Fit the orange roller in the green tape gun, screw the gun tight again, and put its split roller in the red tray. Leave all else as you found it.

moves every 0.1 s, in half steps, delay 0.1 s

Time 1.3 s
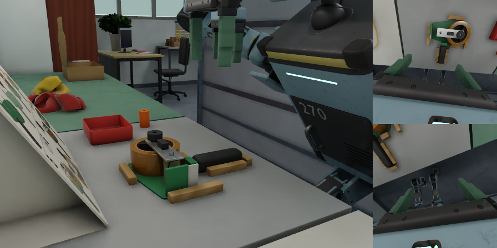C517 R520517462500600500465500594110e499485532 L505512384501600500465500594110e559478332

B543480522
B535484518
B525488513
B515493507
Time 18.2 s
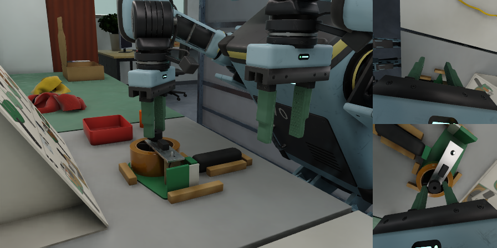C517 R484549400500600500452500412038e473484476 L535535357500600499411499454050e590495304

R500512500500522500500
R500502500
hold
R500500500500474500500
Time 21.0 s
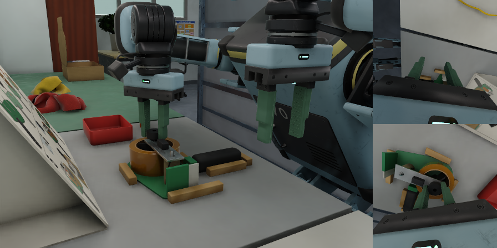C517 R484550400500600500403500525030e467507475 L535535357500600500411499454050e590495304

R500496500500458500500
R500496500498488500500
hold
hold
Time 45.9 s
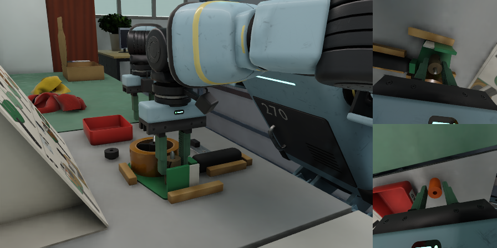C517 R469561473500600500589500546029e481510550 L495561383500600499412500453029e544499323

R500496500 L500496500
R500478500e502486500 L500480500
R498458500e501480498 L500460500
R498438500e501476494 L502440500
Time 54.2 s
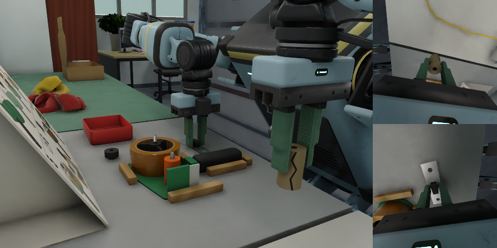C517 R506566430500600500588500547014e465498495 L533538339500600500412500453029e599502302

R500500500
R500496500
R500472500
R498444500
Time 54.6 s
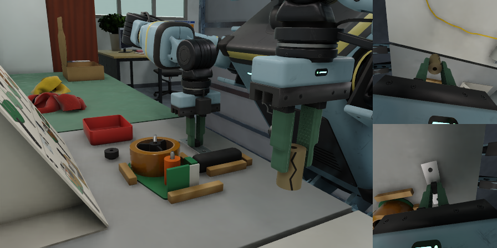C517 R506564430500600500588500547013e465497495 L533538339500600500412500453029e599502302

R500426500
R499418496e514454509
R491422479e516456496
R484438459
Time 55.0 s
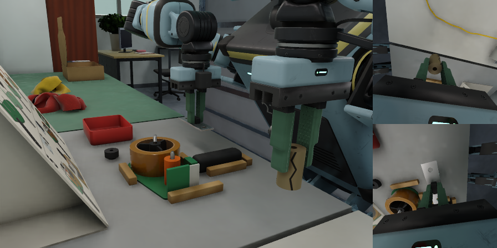C517 R505546428500600500588500547013e468488497 L533538339500600500412500453029e599502302

R474464432
R464486408
R458500393
R457502389
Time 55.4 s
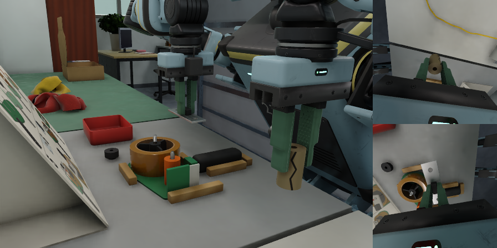C517 R498542410501600501588499547013e470488482 L533538339500600500412500453029e599502302

R461500396499502502500
R467502413e523502433
R477510444
R487516472
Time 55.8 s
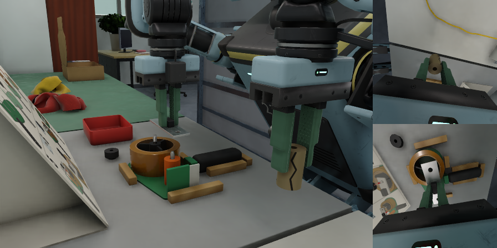C517 R491542392500600501589499546013e474490467 L533538338500600500412500453029e599502302

R493516489
R497510495
R499504496
hold
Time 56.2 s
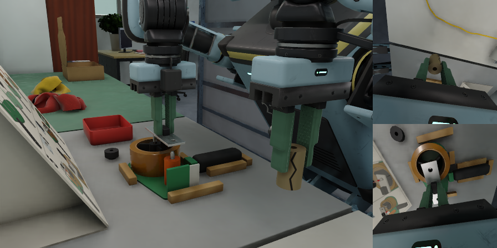C517 R490545390500600500589500546013e474491466 L533538339500600500412500453029e599502302

hold
hold
R498506500
R496512501
R496516501
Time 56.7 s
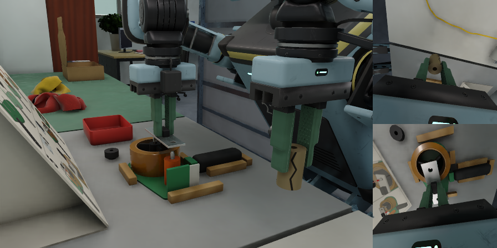C517 R490546390500600500589500546013e474492466 L533538339500600500412500453029e599502302

R498518500
R500520500
R500522500
R500518500
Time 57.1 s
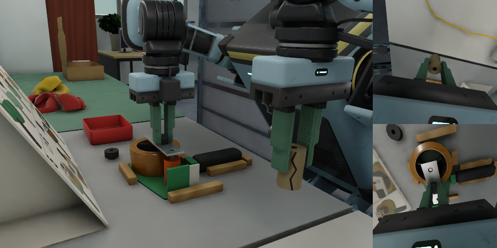C517 R489550390500600500589500546013e473494466 L533538339500600500412500453029e599502302

R500514500
R500508500
hold
hold
R500502500500500498517
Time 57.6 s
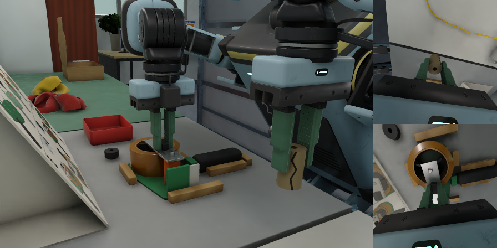C517 R489552390500600501589500546013e473495466 L533538339500600500412500453029e599502302

hold
hold
hold
R502488500
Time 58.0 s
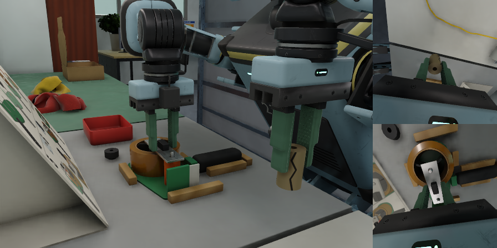C517 R489552390500600500589499546030e473495466 L533538339500600500412500453029e599502302

R500468500
R493458504500490502516
R480460513500474502500
R461474528500454500500
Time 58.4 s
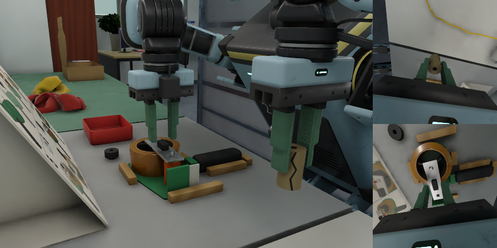C517 R488546391500600501586500551044e473492468 L533538339500600500412500453029e599502302

R438488543500432500500
R422498553500418500500
R417500557500414500500
R419502558500414500500
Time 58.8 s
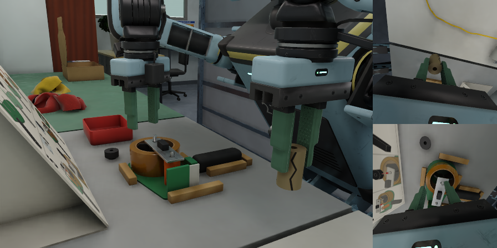C517 R474543401500600500549500587046e468497480 L533538339500600500412500453029e599502302

R426502552500420502500
R436512544500430502500
R459534528500444500500
R480552513500460500500
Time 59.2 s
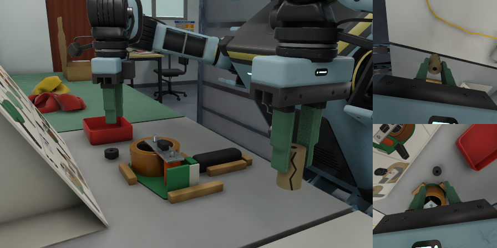C517 R460545412500600500495500600046e465502489 L533538339500600500412500453029e599502302

R495552503500478502500
R498542500500490502500
R500522500
R500508500
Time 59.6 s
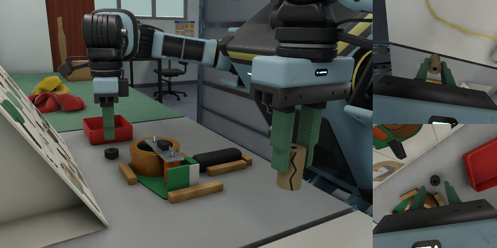C517 R458556413500600500479500598046e464507490 L533538339500600500412500453029e599502302

hold
hold
R504522501500500500496
R504542501
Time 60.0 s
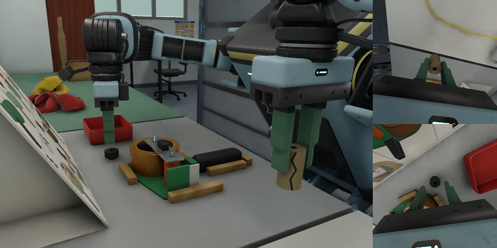C517 R458558413499600500479500598043e464508490 L533538339500600500412500453029e599502302

R502548500
R502538500
R502522500
R500508500500500500460
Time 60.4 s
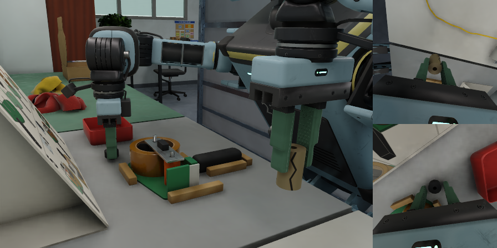C517 R459566413499600500479500598042e463512490 L533538339500600500412500453029e599502302

R500502500500500500460
R500500500500500500471
hold
R500496500
R500476500
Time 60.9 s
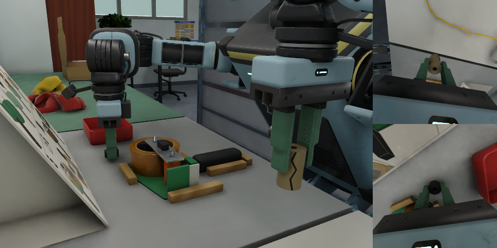C517 R459566413499600500479500598029e463512490 L533538339500600500412500453029e599502302

R500452500500498500500
R500436500500488500500e504464499
R502428500500476500500e506460499
R507424496500466500500e506460492
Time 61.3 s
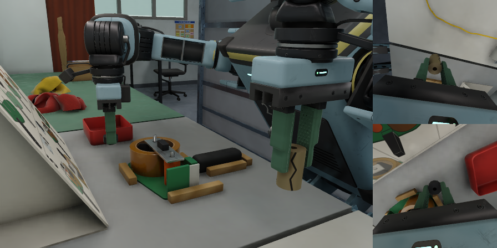C517 R459553413499600500470500595029e464506490 L533538339500600500412500453029e599502302

R516428490500456500500
R537454483502440500500
R556478475502428500500
R572492465500418500500
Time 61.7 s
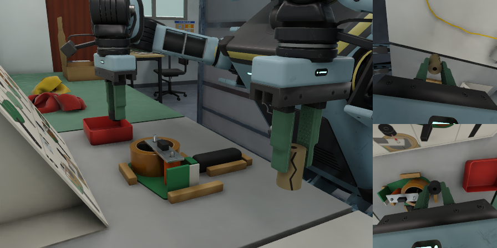C517 R467542409500600500433500574029e466501485 L533538339500600500412500453029e599502302

R579498461500410500500
R574500464500416500500
R559504472500432500500e510498465
R539510483500456500500
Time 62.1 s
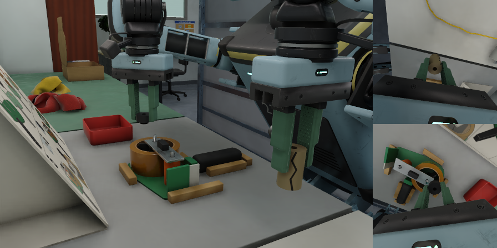C517 R481542402500600500404500527029e467502478 L533538339500600500412500453029e599502302

R521516491498478500500
R507514496498492500500
R501508498500496500500
R502504500
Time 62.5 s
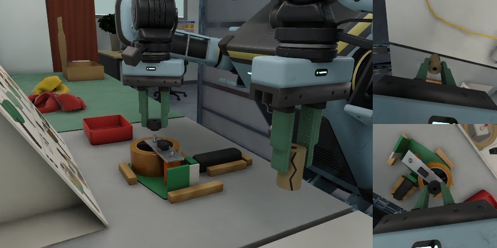C517 R485545400500600500401500511029e468502475 L533538339500600500412500453029e599502302

hold
R500500500
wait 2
R498506500
R497512503
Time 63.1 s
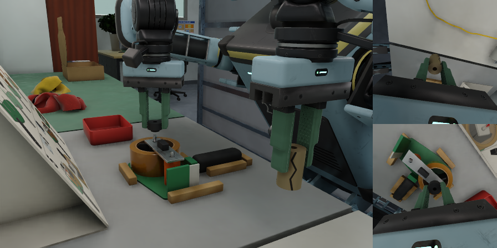C517 R485545400500600500401500511029e468503475 L533538339500600500412500453029e599502302

R499518502
R500518500
R500512500
hold
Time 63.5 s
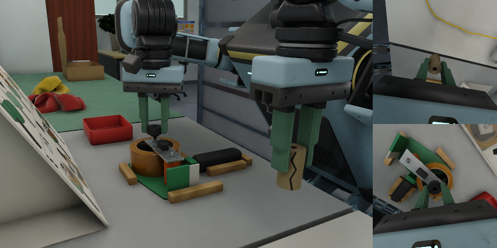C517 R485548400499600500401499511029e467504475 L533538339500600500412500453029e599502302

hold
hold
R500506498
R500512498
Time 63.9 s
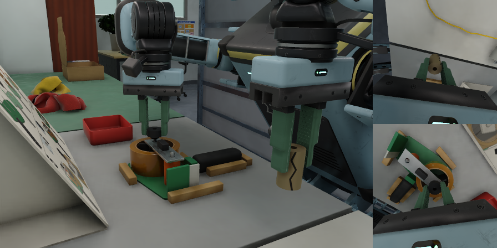C517 R484549400500600500401500511029e467505475 L533538339500600500412500453029e599502302

R500510498500512500500
R500506498500532500500
R500506498500566500500
R501506498500596500500
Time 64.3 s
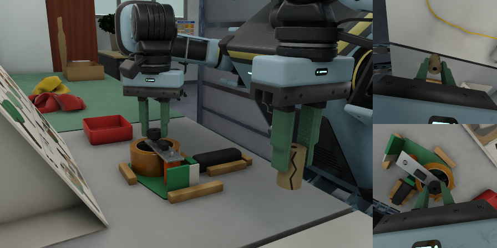C517 R485550400500600500404500528029e467505475 L533538339500600500412500453029e599502302

R501506498500610498500e502488500
R501506498500612498500
R500506498500614498500
R499506496500614498500
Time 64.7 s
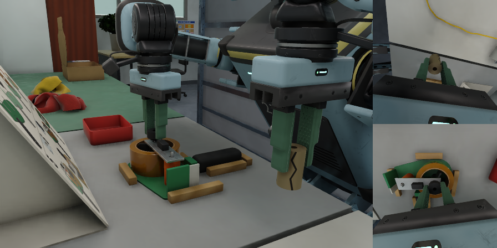C517 R485550400500600500454499589029e468502475 L533538339500600500412500453029e599502302

R499506496500614498500e504486499
R500506498500614498500
R500506498500614498500
R500506498500614498500
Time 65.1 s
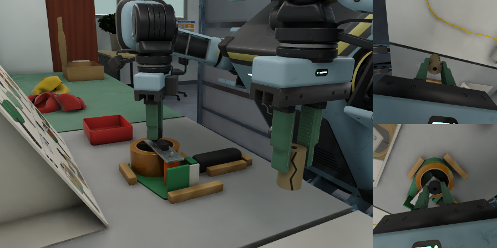C517 R485550400500600501536500593029e468499475 L533538339500600500412499453029e599503302

R500506498500614498500
R500506498500614498500e504482501
R500506498500614498500
R500506498498614499500
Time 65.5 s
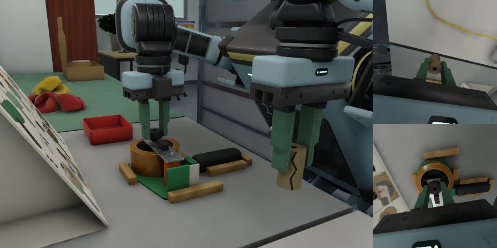C517 R484550400500600501594500534029e469495475 L533538339500600500412500453029e599502302

R500506498500614498500
R500506500500614498500e506480501
R500506500500614498500
R500508500500614498500
